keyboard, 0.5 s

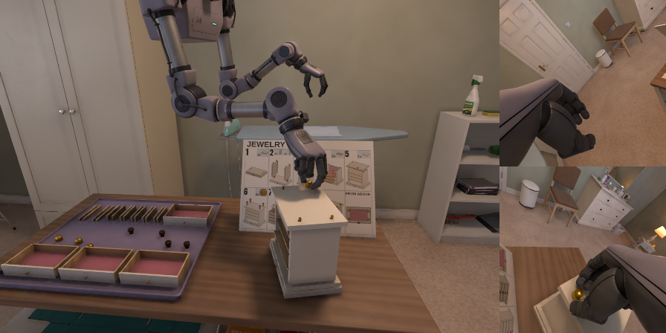R 153 298 687, -1 100 0, 58 1 -81, 25, tips 15 27 125, 22 67 125, 5 67 125, -11 40 66, -27 38 59. L 291 138 1289, 12 99 3, -92 10 39, 25, tips 15 -27 124, 22 -67 125, 5 -66 125, -13 -67 122, -32 -68 110. Base. Camera 1329, -1 35 94, 100 2 0

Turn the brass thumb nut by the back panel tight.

R> a2 w1 q58 x1
